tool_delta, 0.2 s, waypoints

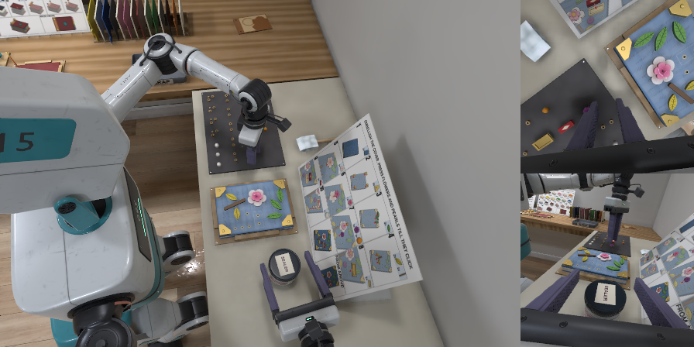R 90 803 201, -26 31 92, 96 0 28, 105. L 8 834 538, 0 100 0, -30 0 -95, 33. Base. Camera 898, 3 87 49, 100 -3 0

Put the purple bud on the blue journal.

R500501500500500500500 L479451524500500493500 B500500500
